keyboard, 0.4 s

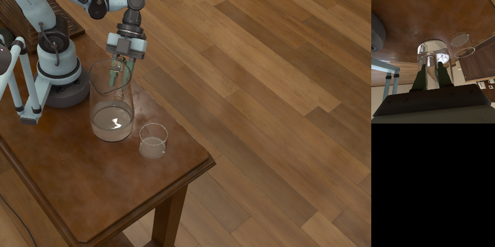R -84 802 780, -13 74 -66, 98 0 -20, 25. Camera 947, 9 77 63, 99 -12 0

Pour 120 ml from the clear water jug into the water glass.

> d2 r3 w5 i1 e1 x25
